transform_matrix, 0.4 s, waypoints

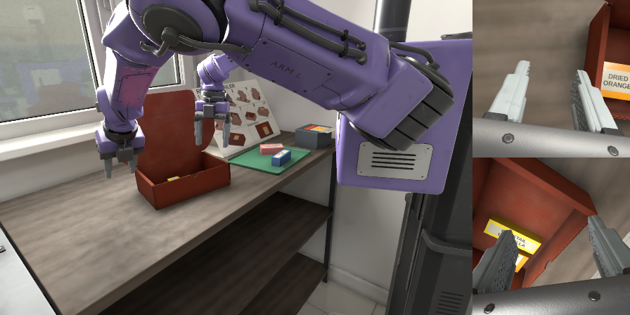R 486 -91 135, 5 12 -99, -99 -10 -6, 75. L 638 145 129, 45 -29 -84, -61 -79 -5, 45. Base. Camera 155 660 382, 30 -89 -35, -95 -31 -4
right matrix: 0.110 -0.993 0.047 0.486 -0.987 -0.103 0.125 -0.091 -0.119 -0.060 -0.991 0.135; gripper: 0.075
left matrix: 0.654 -0.607 0.451 0.638 -0.535 -0.793 -0.291 0.145 0.534 -0.051 -0.844 0.129; gripper: 0.045
base: 0.000 0.000 0.000

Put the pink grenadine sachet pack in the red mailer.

right matrix: 0.758 -0.648 -0.080 0.428 -0.647 -0.762 0.041 -0.216 -0.087 0.021 -0.996 0.131; gripper: 0.084
left matrix: 0.653 -0.607 0.453 0.638 -0.537 -0.793 -0.290 0.144 0.535 -0.054 -0.843 0.129
